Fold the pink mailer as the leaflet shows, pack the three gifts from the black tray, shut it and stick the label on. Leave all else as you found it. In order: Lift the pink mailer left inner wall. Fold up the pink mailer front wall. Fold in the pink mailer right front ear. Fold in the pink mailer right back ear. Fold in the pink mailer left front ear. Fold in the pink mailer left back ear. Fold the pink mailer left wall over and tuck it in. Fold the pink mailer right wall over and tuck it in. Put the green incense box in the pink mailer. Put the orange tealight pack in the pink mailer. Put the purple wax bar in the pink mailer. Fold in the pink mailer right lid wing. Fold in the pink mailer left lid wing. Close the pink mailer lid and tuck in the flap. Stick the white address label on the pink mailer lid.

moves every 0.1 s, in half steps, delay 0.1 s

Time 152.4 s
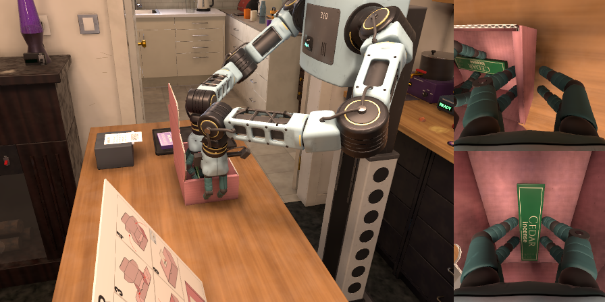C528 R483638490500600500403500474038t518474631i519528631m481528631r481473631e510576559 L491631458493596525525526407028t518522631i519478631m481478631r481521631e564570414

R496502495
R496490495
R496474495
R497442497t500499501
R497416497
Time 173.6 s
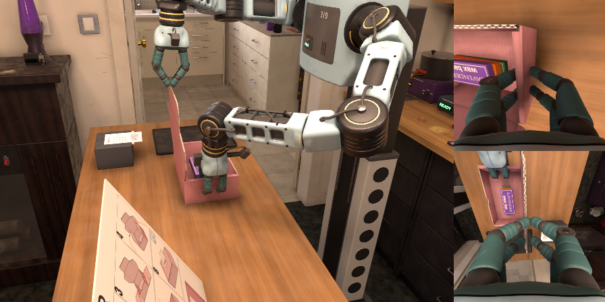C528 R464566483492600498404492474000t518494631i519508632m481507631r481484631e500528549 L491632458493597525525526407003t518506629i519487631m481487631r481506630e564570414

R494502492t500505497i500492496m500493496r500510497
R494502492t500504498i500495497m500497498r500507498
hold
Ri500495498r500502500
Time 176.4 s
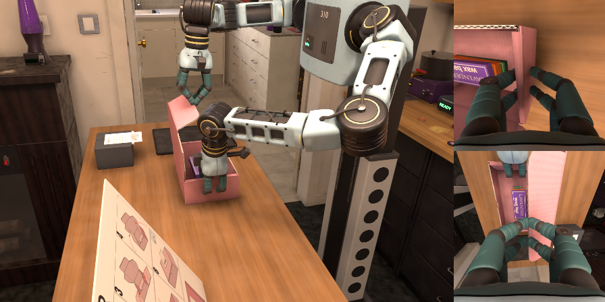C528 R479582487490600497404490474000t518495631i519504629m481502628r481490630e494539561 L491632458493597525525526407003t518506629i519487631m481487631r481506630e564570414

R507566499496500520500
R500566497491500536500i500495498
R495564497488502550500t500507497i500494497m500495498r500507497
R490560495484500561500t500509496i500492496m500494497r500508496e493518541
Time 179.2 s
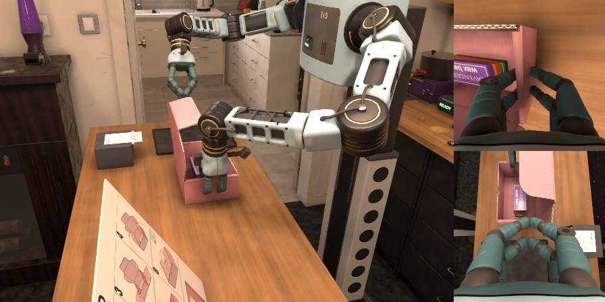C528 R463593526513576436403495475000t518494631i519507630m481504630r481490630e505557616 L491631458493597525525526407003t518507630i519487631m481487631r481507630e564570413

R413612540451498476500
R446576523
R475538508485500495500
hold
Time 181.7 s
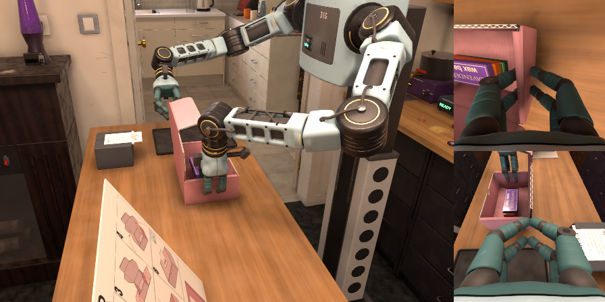C528 R456606527519559421403500476000t518495630i519507629m481504630r481490630e507567612 L491632458493597525525526407003t518507630i519488630m481487631r481507630e564570413

R546502487500500500500t500503498i500495498m500495498r500505498
R548502480t500504498i500494498 Lr500468477
R548504473
R545504464
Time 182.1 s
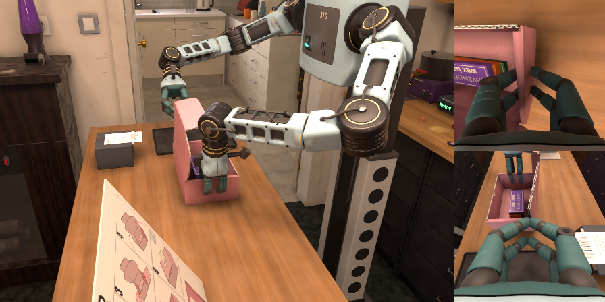C528 R462606526519559421403499477000t518496630i519505629m481504629r481491630e509566616 L491632458493597525525526407003t518507630i519488630m481488630r481507630e564570413

R540504458
R536502453
R528504450500504500500t500505499i500495499
R521504448500510500500
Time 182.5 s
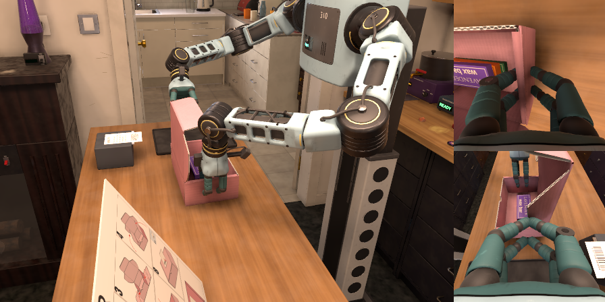C528 R470606520519559421403500476000t518495630i519505629m481503629r481491630e510567616 L491632458493597525525526407003t518507630i519488630m481489630r481508630e564570413

R514504446500522500500t500506497i500493497m500494497r500506497
R510504447500536500500t500507497i500491497m500493497r500508497
R508504448502548499500t500509496i500489495m500492496r500509496
R504504449500556500500i500488495m500490496r500510496
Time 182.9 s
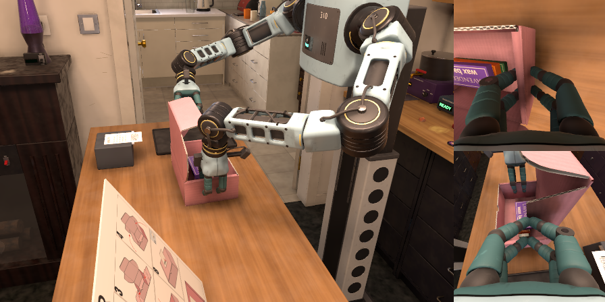C528 R472606513511559420401500486000t518495631i519506630m481503629r481491630e510568616 L491632458493597525525526407003t518507630i519488630m481489630r481508630e564570413

R501502449500562500500t500511495i500487494m500489495r500511495
R498500449498564501500t501511494i500486493m500488494r500512494
R494498450497560500500t501512494i500484492m500487493r500514494
R485498452496552501500t500510495i500488494m500491495r500510495
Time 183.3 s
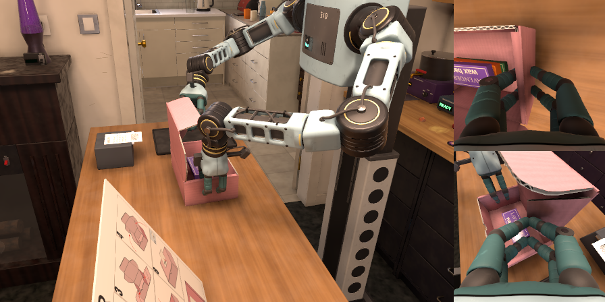C528 R472607504482560422403500523000t518495631i519506630m481503629r481491630e510570614 L491632458493597525526526407003t518507630i519488630m481489630r481508630e564570414

R476498460497544500500t500503499i500497499m500500499r500500499
R470502468498534501500t500502499i500498499
R475504480500522500500
Rm500499500r500501500
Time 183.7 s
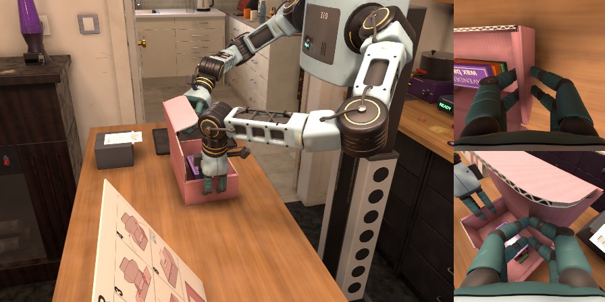C528 R468606498464559427410500544000t518494631i519506630m481504629r481490629e511576608 L491631458493597525526526407003t518507630i519488630m481489630r481508631e564570414

R495504497501502502500t500503498i500498499
R507502505501492502500r500502500
R521504524501468502500
R532504549502444499500
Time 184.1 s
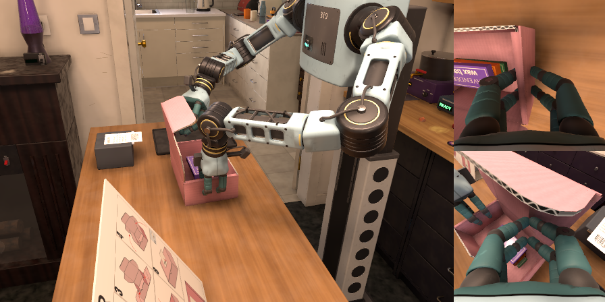C528 R468606498463559428411500546000t518494631i519507630m481504630r481490630e511576608 L491632458493597525526526407003t518507630i519488630m481489630r481508630e564570414

R524504571502428499500t500502499m500498499e502426582
R510500586500420497500i500498499r500502499e509444566 Lm500536473r500466476
R493496593499424498500e516466549
R484494592496434498500e517480535
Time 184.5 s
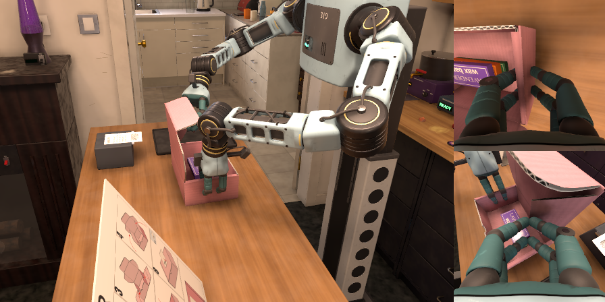C528 R473607510493561421400499508000t518494631i519507630m481504630r481490630e511566619 L491632458493597525525526407003t518507630i519488630m481489630r481508630e564570414

R486492570494454500500e515488527 Lr500465475
R491496542e511492519
hold
R497500503499496498500
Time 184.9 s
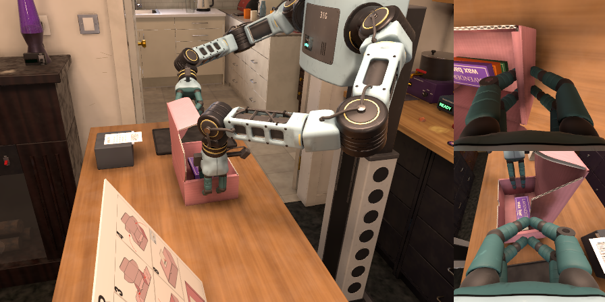C528 R471606521512559420401499485000t518494631i519507630m481504630r481490630e512565621 L491632458493597525525526407003t518507630i519488630m481488630r481508630e564570414

R497502497
hold
hold
R487504482500486500500
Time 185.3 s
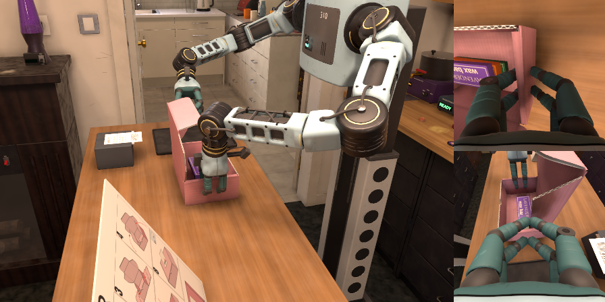C528 R471606521513559420401500483000t518494631i519507630m481504630r481490630e512565621 L491632458493597525525526407003t518507630i519488630m481488630r481508630e564570414

R479504466502478499500t500503499
R483502452
R494502447502496499500
R506502448501516502500
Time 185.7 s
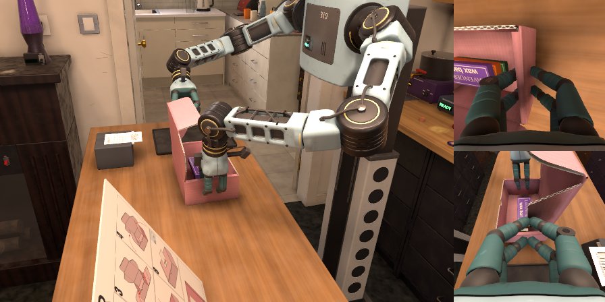C528 R469606517521559422403501474000t518494631i519507630m481504630r481490630e508567613 L491632458493597525525526407003t518507630i519488630m481488630r481508630e564570414

R510502450501534502500t500506497i500492496m500493497r500508497 Lt500480489i500537473r500466476
R511502451500548500500t500514493i500481490m500483490r500518491
R508504451500556500500t500521487i500471481m500473481r500528483
R504504449498562501500t500524484i500467476m500469476r500532478
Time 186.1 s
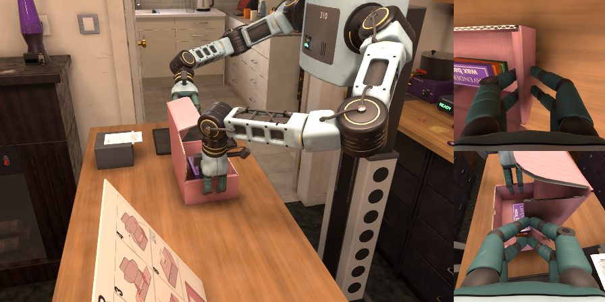C528 R470606510509560420401500488000t518495630i519506629m481503629r481492629e508567614 L491632458493597525525526407003t518507630i519488630m481489630r481508630e564570414

R498502449498564501500t500525484i500466475m500469475r500532477
R494500450497560500500t500524484m500469475
R487498451497552500500
R472500455497542500500t500519489i500473482m500475483r500525484
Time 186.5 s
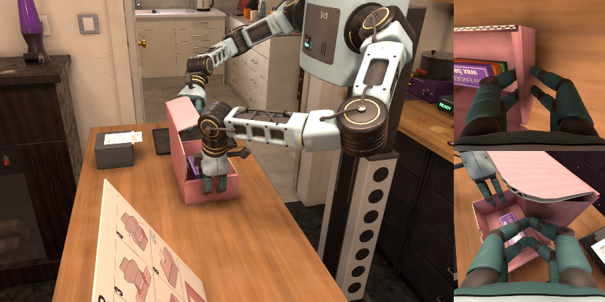C528 R470607502480560423403500526000t518496630i519505629m481502629r481493629e508569612 L491632458493597525525526407003t518507630i519488630m481489630r481508630e564570414

R462502462498534501500t500513493i500481489m500484489r500516490e502526472
R467502473498524501500t500506497i500491495m500493496r500507496
Rt500500499i500500499m500502500r500498500
R493504495500502500500t500500499m500502500r500498500
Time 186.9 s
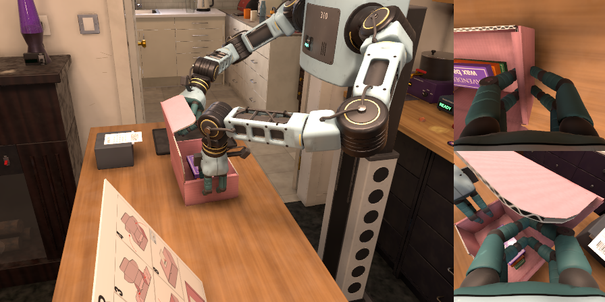C528 R465606496466559427409501542000t518495630i519506629m481503629r481491629e508573606 L491631458493597525526526407003t519507630i519487630m481489630r481508630e564570414

R507504505501490502500i500501500m500502500
R525504529501466502500
R540504556503444500500t500498501i500504502m500502502r500499502
R532502575502428499500m500501502
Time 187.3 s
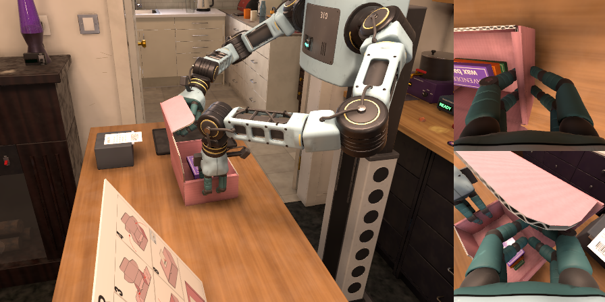C528 R467607499472559424406500534000t518493630i519507629m481505629r481489629e508569611 L491632458493597525525526407003t519507630i519488630m481489630r481508630e564570414

R515500585500422497500t500499501m500500502r500500502
R494494589496426498500t500501500i500501501r500503500
R483492594494434500500t500502500i500499501m500499500r500504500
R483492572494452500500i500498500m500499500r500505500
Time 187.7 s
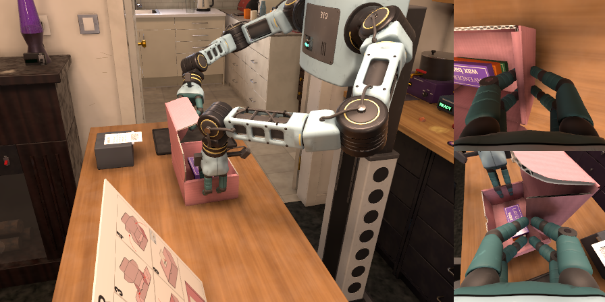C528 R471607513504561421400500495001t518492631i519510631m481506631r481490631e509563618 L491632458493597525525526407003t519507630i519488630m481488630r481508630e564570414

R488496544t500498500i500502500r500504500
Rt500506497i500490495m500488494r500511495
Rt500516491i500475485m500473483r500525484
Rt500524485i500465475m500463471r500535473
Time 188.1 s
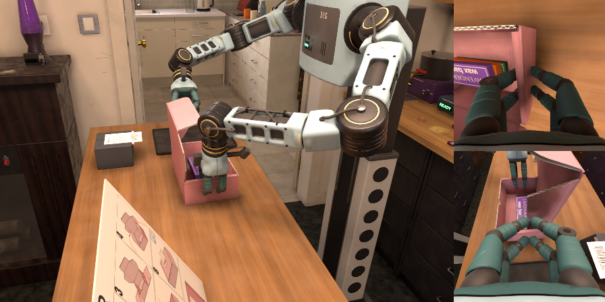C528 R469606521517559421402500479000t518495630i519507630m481505631r481493631e509563618 L491632458493597525525526407003t519507630i519488630m481488630r481508630e564570414

Rt500519489i500472481m500469477r500529479 Lr500465474
Rt500512493i500481488m500477485r500521486
R514502498506498500500t500509495i500485491m500482488r500517489 Lr500466475
R554498499518494503500t500500498i500495496m500493494r500506494
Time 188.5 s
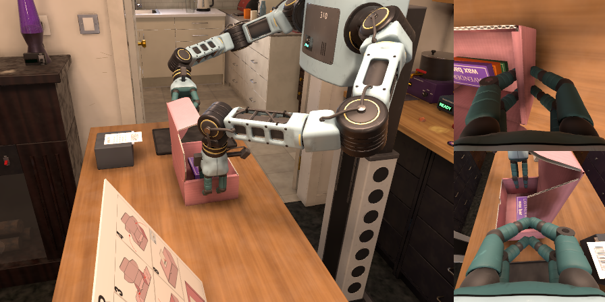C528 R470606521517559421402500479000t518495629i519506629m481504630r481493630e509563619 L491632458493597525525526407003t519507630i519488630m481488630r481508630e564570414

R595496498529492507500t500488501i500509500m500510499r500492499
R621498491539490509500t500483502i500516502m500518501r500485501
R623506474543490511500t500487502
R597526441543492511500i500509502m500510502r500491502e468490462
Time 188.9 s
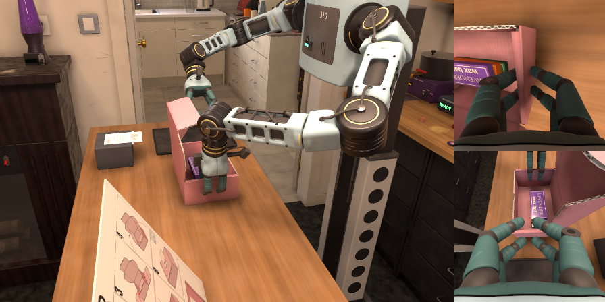C528 R486606520517573434403500474021t518480631i519518630m481517630r481482630e509559622 L491632458493597525525526407003t519507630i519488630m481488630r481508630e564570414

R568546413540496510500t500499500i500503501r500497501e451508421
R542568398536498509500m500501500e449520397
R528586410529500507500t500501500i500499500m500499500r500501500
R516608439518500506500
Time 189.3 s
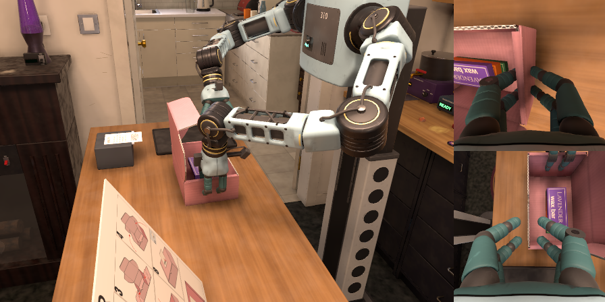C528 R496615507515586452404501472025t518479631i519521631m481521631r481479631e501561606 L491632458493597525525526407003t518507630i519488630m481488630r481508630e564570414

R508608469t500501500
R502580490t500501500i500499500m500499500r500501500
R499544498501500502500
Rr500501500
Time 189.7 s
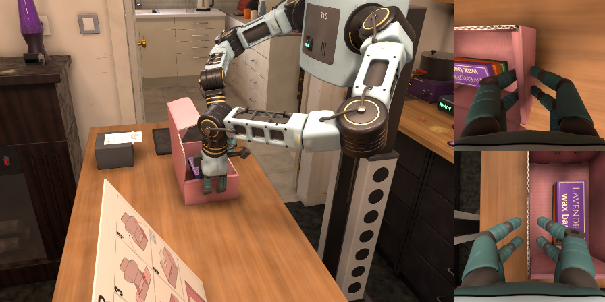C528 R497629503513588455404501472023t518481631i519520631m481520631r481480631e502567600 L491632458493597525525526407003t518507630i519488630m481488630r481508630e564570414

Rt500501500i500499500m500499500r500501500
hold
Rt500503500i500497500m500497500r500503500 Lt500483492i500533478m500532479r500470481
Rt500504500i500495500m500495500r500505500 Lt500493497i500515493m500515493r500487494
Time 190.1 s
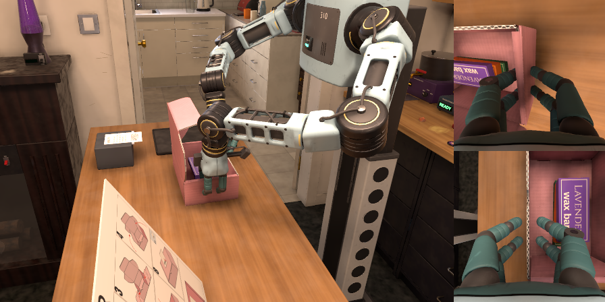C528 R497629503513588455404500472020t518482631i519518631m481518631r481482631e502567600 L491632458493597525525526407003t518507630i519488630m481488630r481508630e564570414

Rt500504500m500495500 Lt500501500i500499500m500499500r500501500
Rt500504500i500495500m500495500r500505500 Lt500503500i500497500m500497500r500503500
Rt500504500i500495500m500495500r500505500 Lt500503500i500497500m500497500r500503500
Rt500504500i500495500m500495500r500505500
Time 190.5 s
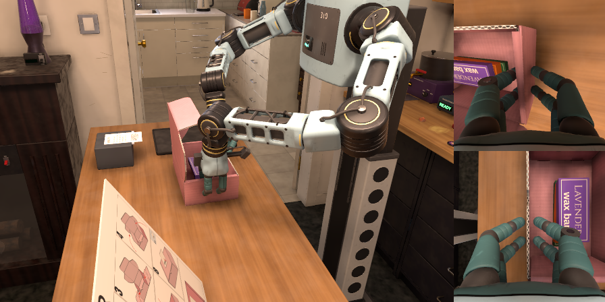C528 R497629503513588455404500472009t518487631i519513631m481512631r481487631e502567600 L491631458493597525525526407010t518510630i519484631m481485631r481511631e564570413

Rt500504500i500495500m500495500r500505500
Rt500504500i500495500m500495500r500505500 Lt500503500i500501500m500501500r500503500
Rt500505500i500495500m500495500r500500501 Lt500503500r500503500
Rt500502499i500497498m500496498r500504498 Lt500503500r500503500
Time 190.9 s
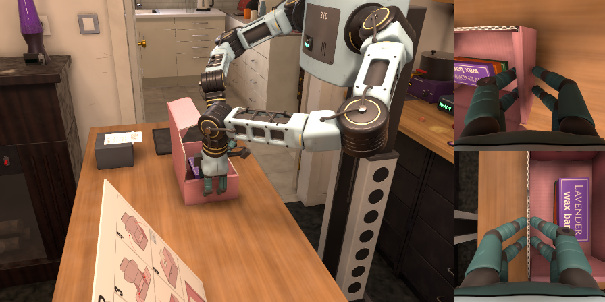C528 R497629503513588455404500472001t518491631i519508631m481508631r481491631e502567600 L491631458493596525525526407012t518513630i519484631m481485631r481513631e564570413

Rt500511494i500482490m500482490r500519490
Rt500520487i500470479m500470478r500532478
Rt500524485i500465474m500465473r500536473
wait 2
L499488493
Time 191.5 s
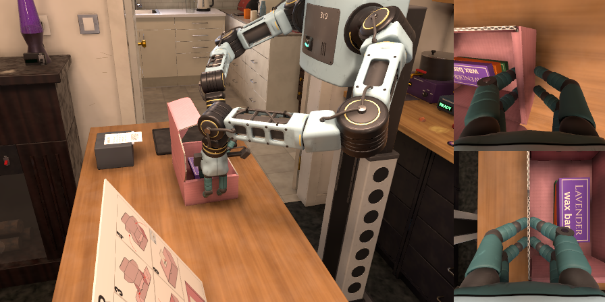C528 R497629503513588455404500472000t518493630i519506630m481506630r481493630e502567600 L491631458493596525525526407014t518515630i519484631m481485631r481515631e564570413

L501468489
L502440480
L504418473500498497500
L506424464509482489500
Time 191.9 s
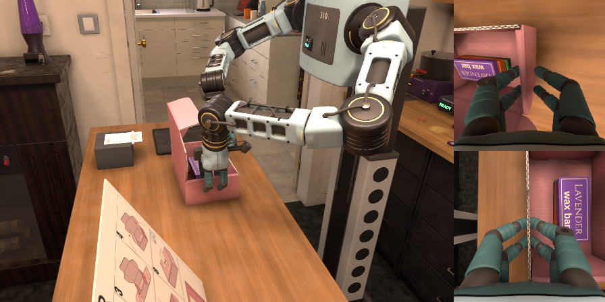C528 R497629503513588455404500472000t518493630i519505630m481506630r481494630e502567600 L492624456493596525525526407017t518515630i519481632m481483632r481515631e565567411

L506444455523462478500i500504498
L507468452534444469500t500501501i500502500m500501500
L507480449538434462500
L507484449540432461500
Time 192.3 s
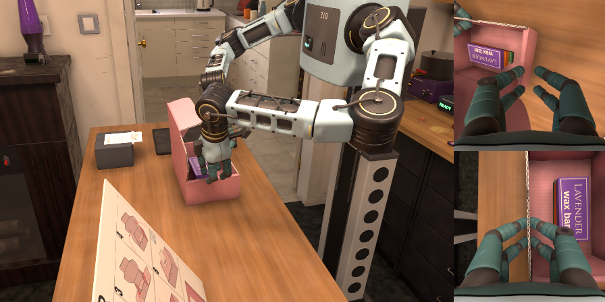C528 R497629503513588455404500472000t518493630i519505630m481506630r481494630e502567600 L493615450498592538551534421014t518516631i519485631m481485631r481515631e568565409

L507484449540430461500i500499500m500499500
L504484449540430461500e524488488
L502484451540430461500
L500486450540430461500
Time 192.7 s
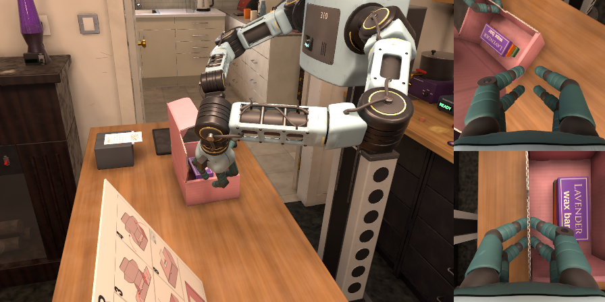C528 R497629503513588455404500472000t518493630i519505630m481506630r481494630e502567600 L494612443498582557584533456015t518516631i519484631m481484631r481515631e571564408

L494486450538430462500
L483486449540430463500
L470486449540430463500
L437486451538434465500
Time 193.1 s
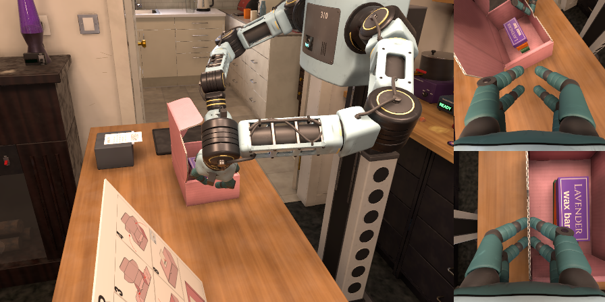C528 R497629503513588455404500472000t518493630i519505630m481506630r481494630e502567600 L493609435489569572598518498015t518516631i519484631m481484631r481515631e572564407

L404488456535440467500
L407494469525456476500
L438498482514474485500
hold
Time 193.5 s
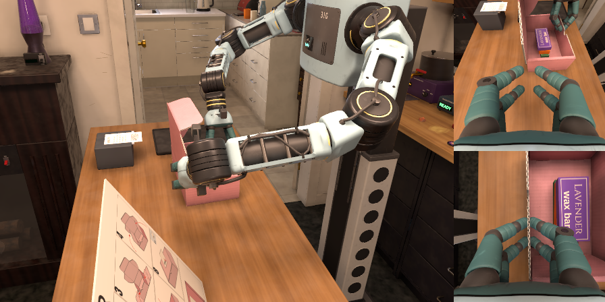C528 R497629503513588455404500472000t518493630i519505630m481506630r481494630e502567600 L480606430478559578596501527015t518516631i519484631m481484631r481515631e562565412

hold
hold
hold
hold
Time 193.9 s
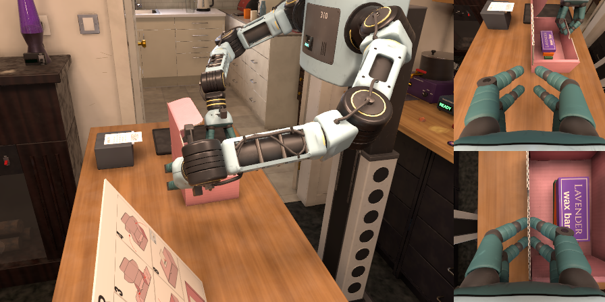C528 R497629503513588455404500472000t518493630i519505630m481506630r481494630e502567600 L479606430477559578596500528015t518516631i519484631m481484631r481515631e562565412

hold
L493506495
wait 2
L495506494
hold
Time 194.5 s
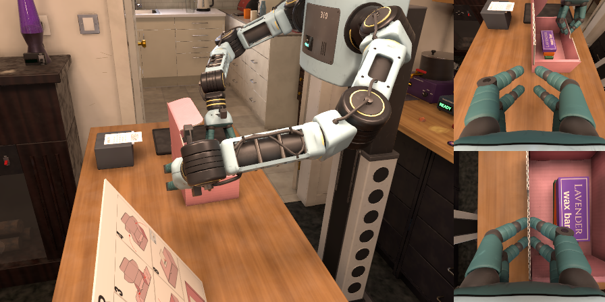C528 R497629503513588455404500472000t518493630i519505630m481506630r481494630e502567600 L479607430477559578596500528015t518516631i519484631m481484631r481515631e561565412

hold
L496504495
L499504498t500494500i500505500m500505500r500496501
L504504505
L508504512500498500500t500494500i500505500m500505500r500495500
L503504516t500494500i500505500m500505500r500494500
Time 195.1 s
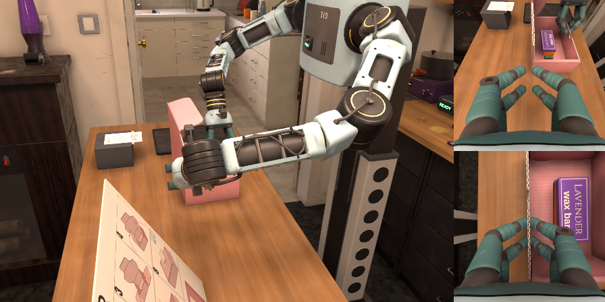C528 R497629503513588455404500472000t518493630i519505630m481506630r481494630e502567600 L479606431477559577596500528007t518511631i519488631m481488631r481512631e562565412

L499504517t500494500i500505500m500505500r500494500
L492504518i500505500m500505500r500495500
L494504518t500499500i500503500m500503500r500498500
L503504516t500493497i500510496m500509496r500490496
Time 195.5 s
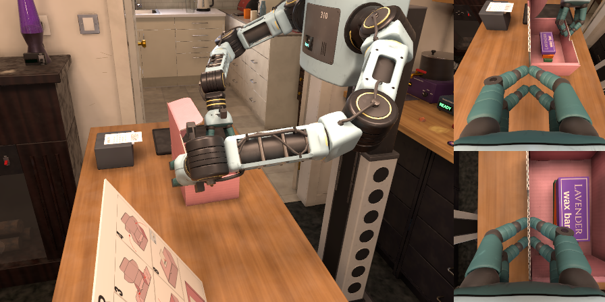C528 R497629503513588455404500472000t518493630i519505630m481506630r481494630e502567600 L480607435476559577596500529000t518506632i519492632m481493632r481507632e564566411

L514502517t500495497i500506497m500506497r500493497
L524502519t500496498m500505498r500494498
L532504525t500496498i500507497m500508497r500492496e547492478
Rt501522487i500467475m500465473r500534474 L533504532t500494498i500508497m500508496r500491496
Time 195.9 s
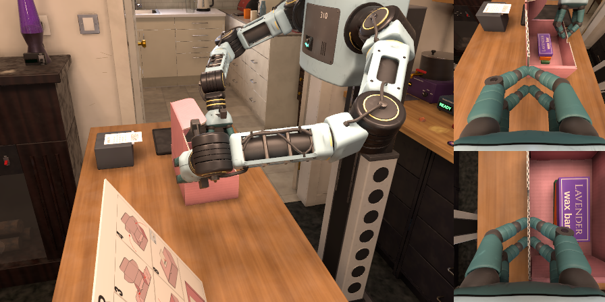C528 R497629503513588455404500472000t518493630i519506630m481506630r481493630e502567600 L483606438476559577596500529000t518503630i519493631m481493631r481506631e569566409

L532504538
L526504543t500495498
L521504546
L513504549
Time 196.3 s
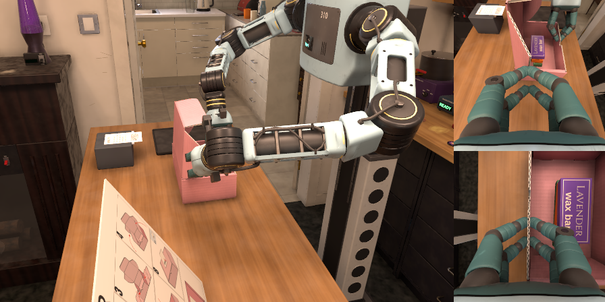C528 R497629504513588455404501473000t519493630i519506630m481505630r481493630e502567600 L488606445476559577596500529000t518502630i519495631m481494631r481505631e575565407

L504504551502500499500i500507497
L497504552502496499500
L489504552502488499500
L485504547500474500500i500509496m500510496r500490496
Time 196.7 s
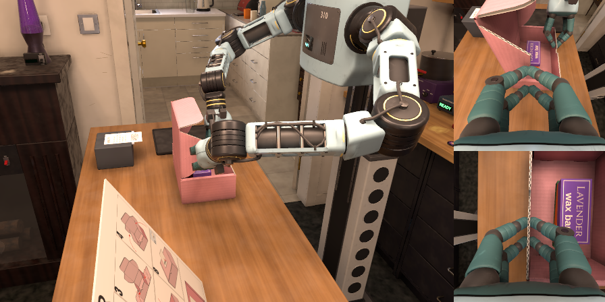C528 R497629503513588455404501473000t519493630i519506630m481505630r481493630e502567600 L488606453475559577595500531000t518503631i519493631m481494631r481505631e577566407

L482504544500460500500t500494497i500511495m500511495r500489495
L481504542500450500500t500492496i500513494m500512494r500488494
L478504539501442502500i500514493m500513494r500487493
L476504539501436502500t500490495i500515492m500515493r500485492
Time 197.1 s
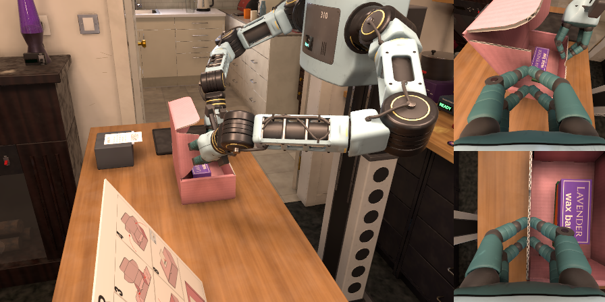C528 R497629503513588455404501473000t519493630i519506630m481505630r481493630e502567600 L485607461457560568584500554000t518504631i519493631m481494631r481505631e582565406

L472502535501436502500i500516492m500516492r500484492
L468500530501444502500t500489494i500517491m500517491r500483491
L460498524503452503500t500493497i500511495m500511495r500490495
L449498514503462503500t500498499i500504498m500504498r500496498
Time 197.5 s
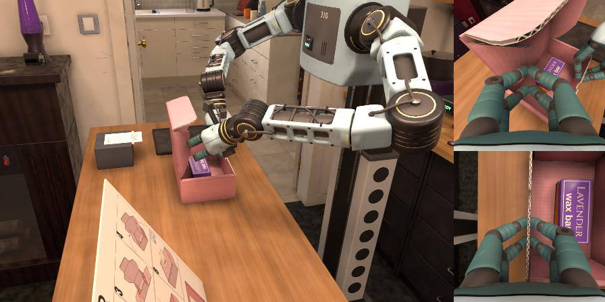C528 R497629503513588455404500473000t519493630i519506630m481505630r481493630e502567600 L480607466437560550563500578000t518504631i519493631m481494631r481505631e583564405

L449500504503470503500m500503498r500497498
L462502498t500498499i500504498
L480504496500492500500
L496504495500502500500t500498498e496496498
